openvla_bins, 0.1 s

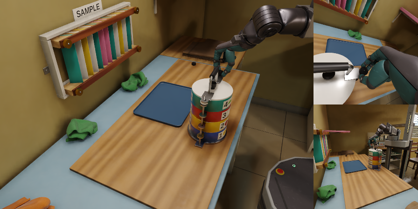R 228 -119 870, -10 85 52, -47 -50 73, 18, tips 14 30 121, 23 63 123, 6 62 122, -8 29 70, -17 30 60. Base. Camera 640, -2 -81 -58

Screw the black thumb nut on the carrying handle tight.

128 127 127 128 161 151 9 128 127 128 128 129 128 128 128 128 128 128 127 128 128 128 128 128 128
